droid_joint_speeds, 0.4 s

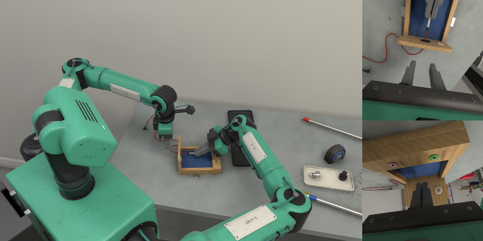R joints 76 15 -87 74 -51 75 -85, 548 93 59, -54 57 -62, -72 -69 -1, 2. L joints 91 46 -89 123 -88 91 -150, 471 172 118, -1 0 -100, -72 -70 1, 30. Torso joints 556. Base. Camera -95 -530 1047, 50 54 -68, 71 -71 -5

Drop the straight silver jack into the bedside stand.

[0.11, 0.01, -0.15, -0.03, -0.25, 0.01, 0.03, 1.00, 0.15, 0.17, 0.15, 0.15, 0.23, 0.15, -0.01, 0.73, 0.000, 0.000, 0.000, 0.000]
